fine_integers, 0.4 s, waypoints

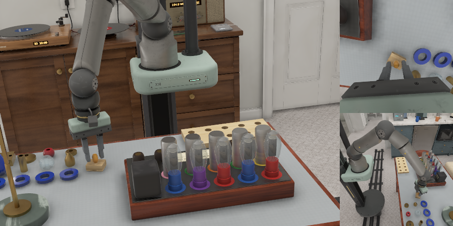R 548 -266 44, 0 0 -100, 26 -96 0, 29. Base. Camera 1767 -186 675, -91 11 -39, 15 99 -7
54811,-26650,4385,-31100,-4164,-13,2926,0,0,0

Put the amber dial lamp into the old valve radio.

54746,-26582,4393,-31104,-4162,-25,2526,3,23,0
